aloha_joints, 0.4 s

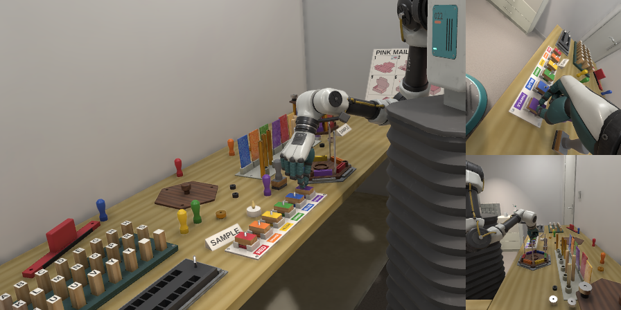R joints -15 25 130 42 -77 -28, 332 -223 45, 1 0 -100, 71 71 0, 0, tips 15 36 124, 17 55 124, 6 44 74, -10 40 65, -22 39 59. Torso joints 385. Base. Camera 689 935 546, -14 -94 -32, -98 18 -10
[-0.265, 0.435, 2.260, 0.738, -1.338, -0.483, 0.00, 0.015, 0.036, 0.124, 0.017, 0.055, 0.124, 0.006, 0.044, 0.074, -0.010, 0.040, 0.065, -0.022, 0.039, 0.059, 0.385, 0.000, 0.000, 0.000]

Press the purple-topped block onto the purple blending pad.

[-0.266, 0.409, 2.215, 0.729, -1.320, -0.523, 0.03, 0.015, 0.034, 0.125, 0.015, 0.062, 0.126, 0.006, 0.044, 0.075, -0.010, 0.040, 0.066, -0.021, 0.039, 0.060, 0.384, 0.000, 0.000, 0.000]
